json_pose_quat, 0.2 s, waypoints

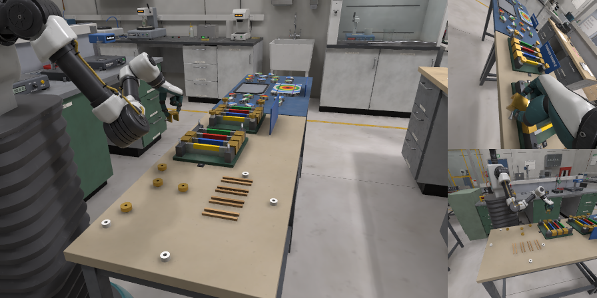R 384 -422 985, -1 0 -100, 64 -77 -1, 18, tips 16 24 124, 15 69 125, 6 45 63, -10 43 56, -22 41 51. Base. Camera -790 -655 1381, 90 2 -43, 2 -100 -1
{"arm": {"position": [0.384, -0.422, 0.985], "rotation": [0.003, -0.940, -0.340, 0.003], "gripper": 0.018, "thumb": [0.016, 0.024, 0.124], "index": [0.015, 0.069, 0.125], "middle": [0.006, 0.045, 0.063], "ring": [-0.010, 0.043, 0.056], "little": [-0.022, 0.041, 0.051]}, "base": [0.000, 0.000, 0.000]}

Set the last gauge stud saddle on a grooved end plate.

{"arm": {"position": [0.439, -0.440, 0.982], "rotation": [0.002, -0.886, -0.464, -0.002], "gripper": 0.002, "thumb": [0.017, 0.038, 0.121], "index": [0.017, 0.055, 0.122], "little": [-0.021, 0.041, 0.051]}}
